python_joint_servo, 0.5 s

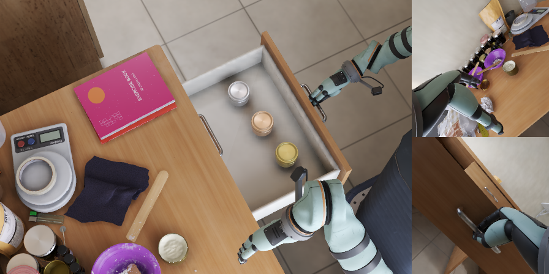R joints -30 18 5 72 -22 51 12, 184 -410 44, 57 0 -82, 82 0 57, 0, tips 14 38 103, 17 46 105, 5 42 105. L joints 84 12 -38 89 81 -141 116, 558 -56 491, -1 0 -100, -100 0 1, 81, tips 13 10 103, 18 -89 104, 3 -89 105. Torso joints 171. Camera 745 150 1791, -13 -33 -94, -89 45 -3
right.servo_j([-0.527, 0.322, 0.086, 1.253, -0.375, 0.891, 0.217])
right.gripper.move(0.000)
right.move_thumb(0.014, 0.038, 0.103)
right.move_index(0.017, 0.046, 0.105)
right.move_middle(0.005, 0.042, 0.105)
left.servo_j([1.459, 0.207, -0.671, 1.557, 1.421, -2.466, 2.020])
left.gripper.move(0.081)
left.move_thumb(0.013, 0.010, 0.103)
left.move_index(0.018, -0.089, 0.104)
left.move_middle(0.003, -0.089, 0.105)
torso.move(0.171)

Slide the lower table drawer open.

right.servo_j([-0.543, 0.326, 0.088, 1.272, -0.373, 0.889, 0.222])
right.move_thumb(0.014, 0.034, 0.102)
right.move_index(0.018, 0.049, 0.105)
right.move_middle(0.005, 0.046, 0.105)
left.servo_j([1.458, 0.207, -0.671, 1.557, 1.420, -2.465, 2.020])
